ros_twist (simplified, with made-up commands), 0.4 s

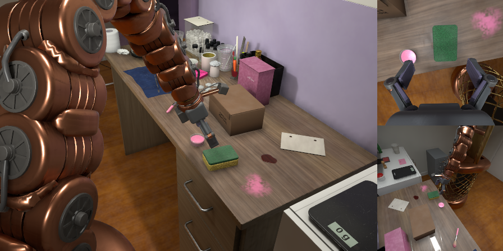R 505 321 852, 39 -7 -92, -17 -99 1, 96. Camera 125 -290 1393, 38 72 -58, 88 -47 -1

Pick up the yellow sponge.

twist: {linear: {x: 0.007, y: -0.004, z: -0.008}, angular: {x: 0.00, y: 0.00, z: 0.00}}
gripper: {position: 0.096}
